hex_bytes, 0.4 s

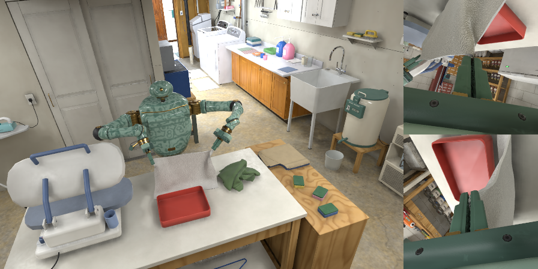R -370 916 1249, 33 81 -49, -21 57 80, 3. L 5 908 1352, -63 59 -51, 69 12 -72, 3. Base. Camera 1162, -4 51 86, 100 8 0

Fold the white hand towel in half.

806A2A8227957F5820FFF9B36B183B84886379DFFF800800800
